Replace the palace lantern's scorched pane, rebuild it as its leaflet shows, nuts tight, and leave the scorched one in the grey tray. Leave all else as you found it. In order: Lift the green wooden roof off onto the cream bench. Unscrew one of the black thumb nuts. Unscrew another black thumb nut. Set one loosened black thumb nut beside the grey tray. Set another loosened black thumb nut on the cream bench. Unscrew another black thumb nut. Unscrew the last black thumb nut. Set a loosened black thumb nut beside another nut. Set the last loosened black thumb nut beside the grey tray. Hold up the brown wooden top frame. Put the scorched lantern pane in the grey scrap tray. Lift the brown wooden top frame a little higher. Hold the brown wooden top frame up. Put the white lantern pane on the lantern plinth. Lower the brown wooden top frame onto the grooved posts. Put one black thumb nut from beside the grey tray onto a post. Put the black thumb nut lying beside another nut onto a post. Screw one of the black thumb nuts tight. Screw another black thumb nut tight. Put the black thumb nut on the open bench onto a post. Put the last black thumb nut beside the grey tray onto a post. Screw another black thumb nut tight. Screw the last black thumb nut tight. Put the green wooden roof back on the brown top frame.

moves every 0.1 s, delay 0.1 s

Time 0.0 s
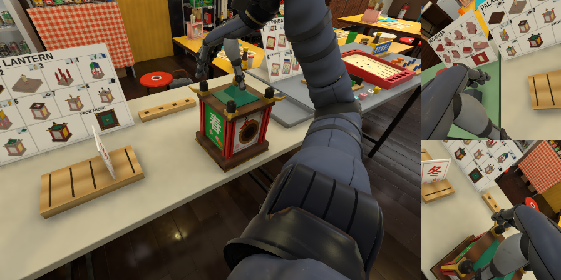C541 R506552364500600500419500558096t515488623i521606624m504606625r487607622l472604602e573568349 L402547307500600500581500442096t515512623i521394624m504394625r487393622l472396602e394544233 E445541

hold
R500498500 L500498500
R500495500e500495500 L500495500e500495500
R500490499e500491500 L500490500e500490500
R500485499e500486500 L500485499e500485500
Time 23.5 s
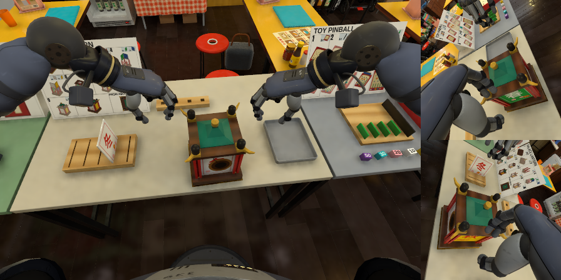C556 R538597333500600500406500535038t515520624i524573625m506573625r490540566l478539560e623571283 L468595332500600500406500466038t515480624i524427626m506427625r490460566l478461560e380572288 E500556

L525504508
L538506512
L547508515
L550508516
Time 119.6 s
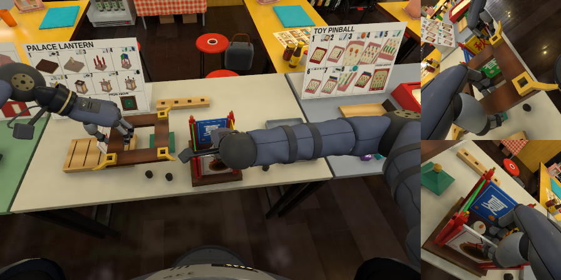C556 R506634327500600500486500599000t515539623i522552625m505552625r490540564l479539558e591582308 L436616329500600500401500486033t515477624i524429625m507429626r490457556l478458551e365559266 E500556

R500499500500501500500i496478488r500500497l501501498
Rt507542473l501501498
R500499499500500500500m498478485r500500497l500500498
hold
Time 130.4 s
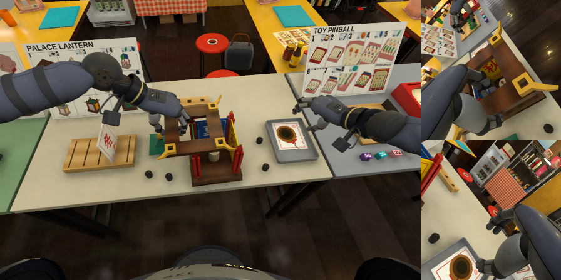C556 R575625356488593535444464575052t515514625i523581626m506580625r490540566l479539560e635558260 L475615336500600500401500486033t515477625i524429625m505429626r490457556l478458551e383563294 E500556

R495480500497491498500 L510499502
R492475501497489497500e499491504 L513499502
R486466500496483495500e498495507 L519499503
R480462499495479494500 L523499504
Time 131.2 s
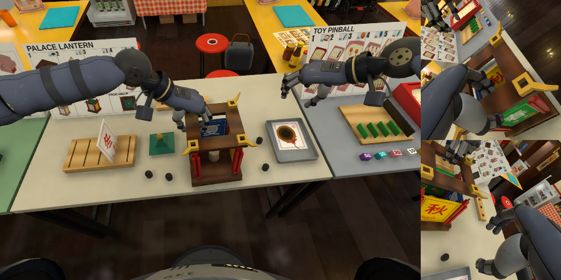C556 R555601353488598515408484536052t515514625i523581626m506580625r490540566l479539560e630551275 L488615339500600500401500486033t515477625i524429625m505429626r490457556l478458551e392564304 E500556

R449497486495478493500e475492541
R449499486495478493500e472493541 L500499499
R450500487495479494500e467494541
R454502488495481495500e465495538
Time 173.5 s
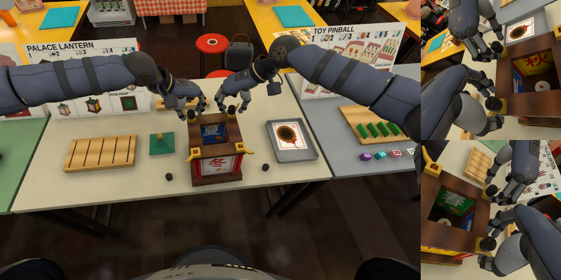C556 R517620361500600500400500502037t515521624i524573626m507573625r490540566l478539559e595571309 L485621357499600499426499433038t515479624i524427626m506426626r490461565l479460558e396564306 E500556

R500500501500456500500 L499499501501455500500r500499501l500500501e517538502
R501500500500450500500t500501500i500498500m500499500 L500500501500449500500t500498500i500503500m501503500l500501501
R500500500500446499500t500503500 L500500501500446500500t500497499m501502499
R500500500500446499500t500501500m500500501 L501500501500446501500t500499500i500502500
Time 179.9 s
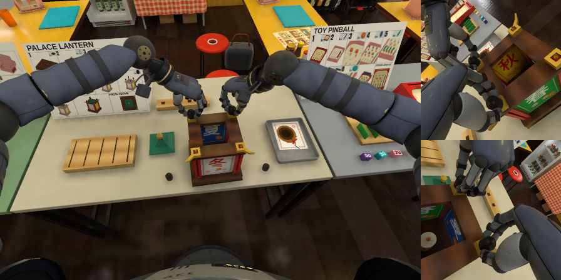C556 R518621361500600499441501581018t514529624i524563625m507562625r490541557l479541551e601580302 L485621357500600500401500517018t516469624i524436625m506437625r490458557l478458551e407571311 E500556

R500500500500551499500 L500500500500550501500
R499499501500553499500t503512497r500502499l500501500 L500500500500552501500e552488520
R499499500501539499500 L500500500500539501500
R500499499501518499500 L500499500500518501500
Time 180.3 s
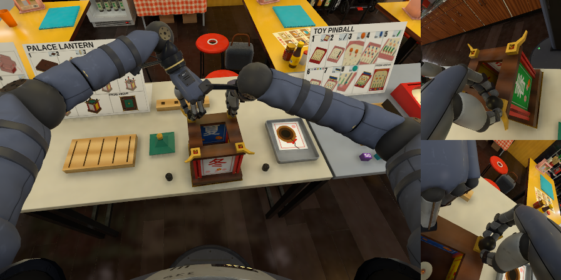C556 R517621361499600500511500599018t514529624i524563625m507562625r490542556l478542551e589585307 L485621357501600500439501579018t516469624i524436625m506437625r490457556l478458551e426568319 E500556

R500499499
hold
hold
Rt501509498i499496499m500496499 L500500500500501500500t499493498i500504499m500503499
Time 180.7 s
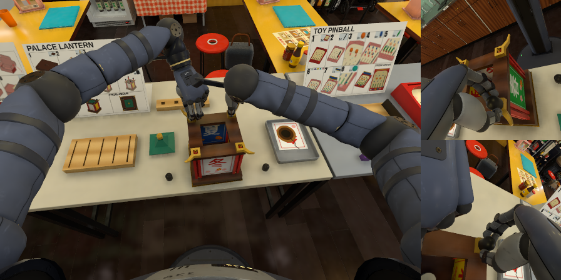C556 R518621361500600500520500598018t515529624i524563625m507562625r490543556l478542551e588586307 L485621357500600500446500584018t516469624i524436625m506437625r490457556l478458551e428568319 E500556

R500499500500498500500t500503500i500499500m500499500 L500500500500498500500t500498500i500501500m500501500
R500500500499479500500t500499500i500501500m500501500 L500500499501478500500t500501500i500499500m500499500
R500500499499457500500t500498500i500502500m500502500e533488489 L499500499501457500500t500502500i500497500m500498500e454504486
R499500498500448500500t500497500i500503500m500504500 L498500499500448500500t500503500i500496500m500496500
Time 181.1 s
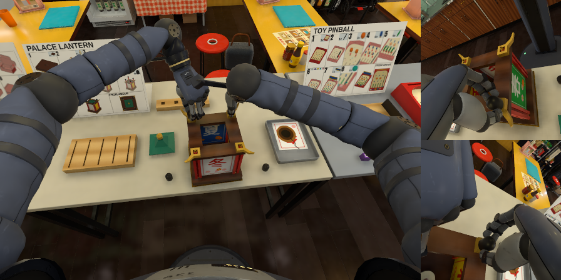C556 R517621361500600499498501600021t515528624i524564625m507563625r490543556l478542551e594583305 L485621357500600501429499570021t515471624i524435625m506436625r490457556l478458551e418569316 E500556

R499499499500447500500t500495500i500504500m500506500e528482490 L499499499500447499500t501504500i500495500m500495500
R500499500500451501500t500494500i500507500m500510500r500499502l500500503 L500499500500451499500t500507500i500494500m500493500r500501502l500500503
R502499501500456501500t500495500i500506500m500507500r500498506l501498505 L500500500500456499500r500502506l501502505
R502501500500458501500r500498504l501497506 L500501500500458499500r500502504l501503504e475488487
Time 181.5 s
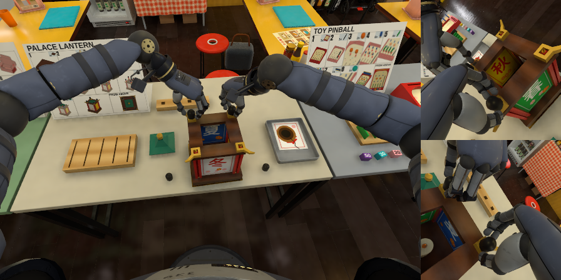C556 R517621361501600499429501571033t515523624i524570625m507571626r490543557l478542552e602577303 L485621357499600500400499501032t516476624i524429625m506429625r490457557l478458553e401568308 E500556

R501500501500460502500i500502500r500498506l500499503 L500500499500460499500t500502500r500502506l501502504
R500499501500462501500r500499505l500500502 L501499499500462499500r500501505l500500502e489501492
R500500500500461500500l500499502 L501500499500462500500t500501500l500500503e497520493
R500500500500458500500l501499503 L500500500500458500500e505537493
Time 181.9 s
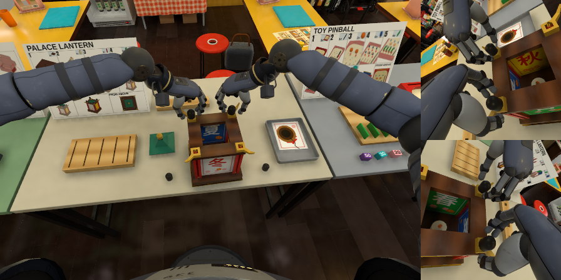C556 R518621361500600500403500525037t515521624i524573625m507573626r490540563l478540557e599576305 L485621357500600500413500450036t515479624i524427625m506427625r490460563l479461557e396566306 E500556

R499500500500455500500r500500501l500500501 L499500501500454500500r500500501e513538497
R499500501500450500500r500500501l500500501 L499500501500450500500
R500500500500447500500t500503500i500497500m500497500e449486523 L500500500501447500500t500497500i500503500m500503500l500500501
R500500500500446500500t500505499i500498499m500497499 L500500500500445501500t500496500i500502500m500501500l501500500
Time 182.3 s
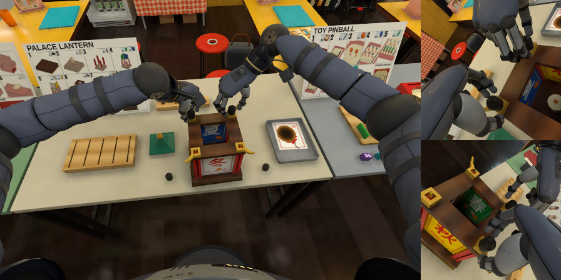C556 R517621361500600500410500457038t515521624i524573625m507573626r490540566l478539559e584575313 L485621357500600499465499406037t515479624i524427625m506427625r490460566l479461559e401579305 E500556

R501500500500449499500t500503500i500497500m500496500 L501500500500449501500t500497500i500503500m500502500
R501500500500469499500t500510500i500490500m500490500 L501501500500468501500t500491500i500510500m500510500
R501499500500490499500t500510500m500489500 L501501499t500499500i500501500m500501500
Rt500501500i500499500m500499500 Lt500494499i499503499m500503499r500500499l500500499
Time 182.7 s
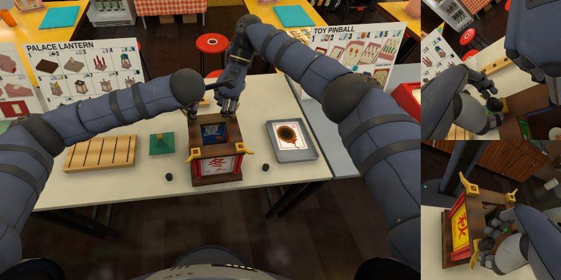C556 R518621361499600500457499409023t515528624i524566625m507566626r490540566l478539560e564569319 L485621357501600501533500406024t515473624i524434626m506434625r490460566l479461559e416585310 E500556

Rt500505498i499499499m500498498r500500499l501500499 Lt501488497i499505498m500505498r500500497l500500497
R500500500501501499500t501511497i499497499m499496498r500500497l501500497 L500501500499501501500t501486496i499508498
R500500500500505499500t501513497i499495499m499494498e505499500 L499501500500505500500t500491498i500505499m500505499r500500497
R500500500500524500500i499495499r500500497 L500500500500524500500r500500497l500500498
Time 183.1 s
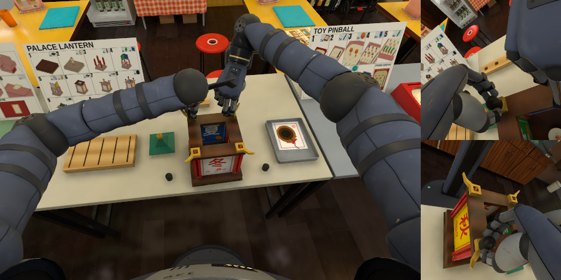C556 R517621361500600500457500410020t515530624i523564625m506564625r490540565l479539558e564569319 L485621357500600500533500405018t516469624i524436625m506435624r490460563l479461557e416585310 E500556

R500500500501544500500t501511497i499494498m500493498r500500497l501500497e549511489 L500500499500544500500l501499498e463487488
R501500499500552500500 L500500499500552500500t500490497i499505499m500504499r500500497l501499498
R501500499500553501500r500500497 L500500499500553500500r500500497l500499498
R500500500500551501500t502512497r500500497l500500498e548506478 L500501500500551500500t500489497l500500498e474481491
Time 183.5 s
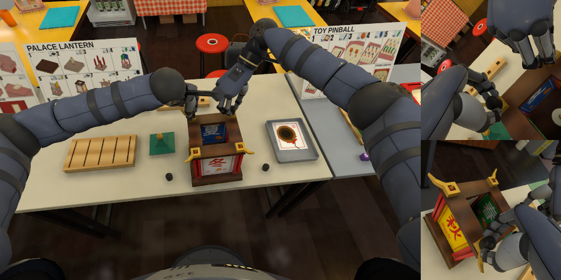C556 R518621362501600500416501445018t514531624i523563625m506563625r490540561l479539555e581573315 L485621357499600500478500402018t516469624i524436625m506436625r490460560l479460554e404581306 E500556

R500500500500548501500 L499501500500548499500m500505498r500499498l500500498e482468499
R500500500500544501500 L499500500499544499500e489465503
R500500500501541501500r500501498l500501498 L499500501500540499500
R500500500501539500500e517499489 L500500501500539499500r499499499l500499499
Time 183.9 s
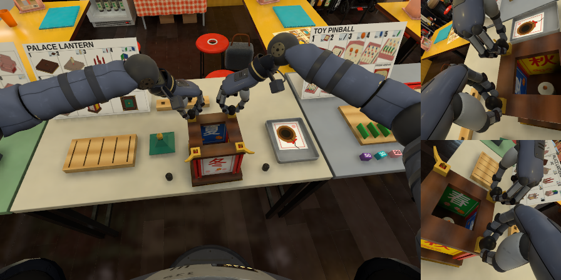C556 R518621362501600500403501523018t514531624i523563625m506563625r491540559l479539553e601573305 L485621357499600500414499449018t516469624i524436625m506436624r491459558l479460552e396568305 E500556

R500500499500540500500e509512490 L500500501499540499500
R500500500500542501500r499501499l500501499 L500500501500542500500
R500500500500544500500 L500500500500544500500r500499499
R500500500500547500500 L500500500500547500500
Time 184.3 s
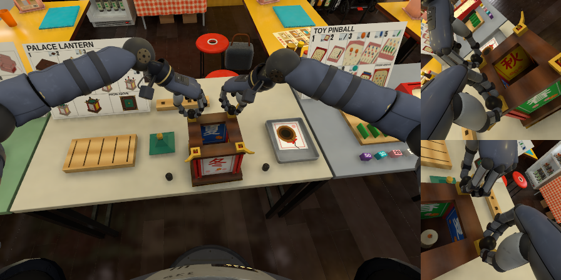C556 R518621361500600500434500575018t514531624i523563625m506563625r490541557l478541551e602577303 L485621357500600500400500509018t516469624i524436625m506436624r490459557l478459551e405570310 E500556

R499500500500549500500r500502499l500501500 L500500500500549500500e543497520
R500500500500551500500 L501500500500551501500
R500499500500549499500t501508497i500497499m500496498r500501500 L501500500500548501500t500493498i499503499m500503499e550487518
R500499500500531499500t500502500i500499500m500499500r500499500 L500500500500530501500t500498500i500501500m500501500
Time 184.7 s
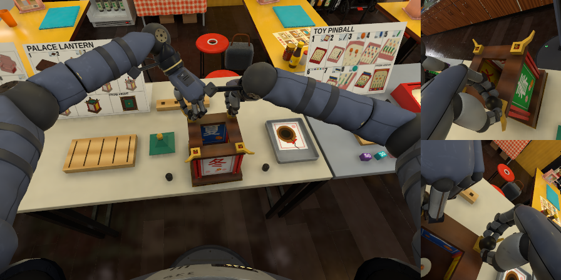C556 R518621361499600500503500600018t514531624i523563625m506563625r490543556l478542551e591582307 L485621357501600500433501574018t516469624i524436625m506436624r490458556l478459551e425568318 E500556

R500499499500506499500t500499500i500501500m500501500l500499500 L500500500500506501500t500501500i500499500m500499500
R500500499499477499500t500498500i500502500m500502500r500499500 L499500500501477501500t499502500i500498500m500497500
R500500499499455499500t500497500i500504500m500503500 L499500500501455501500t499503500i500496500m500496500e454505486
R500500499500448500500t500495500i500505500m500505500r500500501 L499500499500448500500t500505500i500495500m500495500r500500501
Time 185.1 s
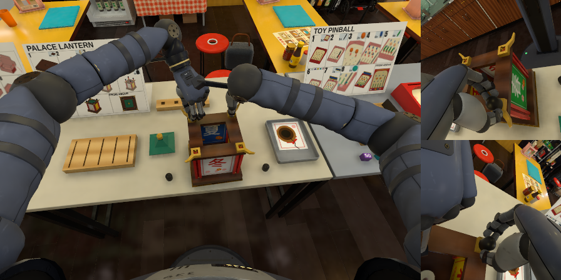C556 R517621361500600500495500600022t514528624i524565625m506565625r490541556l478541551e595581305 L485621357500600500427500569022t516471624i524435625m506434624r490458556l478459551e417569316 E500556

R500500499500448500500t500493500i500508500m500508500r500500503l500500501e526483490 L500500499500448499500t500507500i500494500m500495500r500502503l501502503
R500499500500451500500t501494500i500505500r500499504l501499505 L499499500500451499500t499506500r500502506l500502505
R500499501500455501500r500499507l501499504 L499499500500455499500i500497500m500497500l500502504e468490484
R500500501500458501500l501498504 L500500500501458499500m500498501
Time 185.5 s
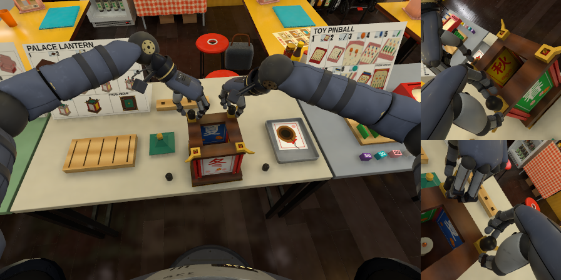C556 R517621361501600500434501575035t514522624i524572625m506572625r490541559l478541552e602576303 L485621357499600500400499508034t516477624i524429625m506429625r490460559l479460554e403569310 E500556

R500499501500460501500i500501500r500500504l501498503 L501500499501460499500r500500502l500500502e482494489
R500499500499461501500r500500502 L501500498500462499500t500501500r500500502e491510491
R500500500499459501500r500500502l500500502 L500500499499460500500r500500502e498526492
R500500500500456501500 L500500501500456500500r500500502l501500502e507539493
